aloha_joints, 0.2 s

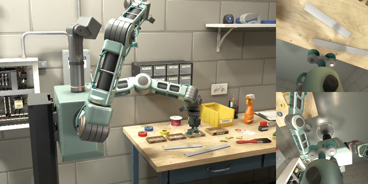R joints 165 2 58 69 -44 -110 99, 317 28 1530, 0 0 -100, 0 -100 0, 40. L joints 104 -8 35 37 61 -52 60, 696 115 1030, 0 1 -100, 99 13 0, 40. Torso joints 761. Camera -116 -1303 1641, 32 92 -23, 95 -32 0
[1.815, -0.135, 0.616, 0.650, 1.064, -0.906, 1.041, 1.00, 2.881, 0.035, 1.013, 1.204, -0.764, -1.920, 1.728, 1.00, 0.761]

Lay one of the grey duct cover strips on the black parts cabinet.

[1.733, -0.174, 0.565, 0.559, 1.003, -0.922, 1.078, 1.00, 2.881, 0.034, 1.014, 1.203, -0.763, -1.919, 1.728, 1.00, 0.761]
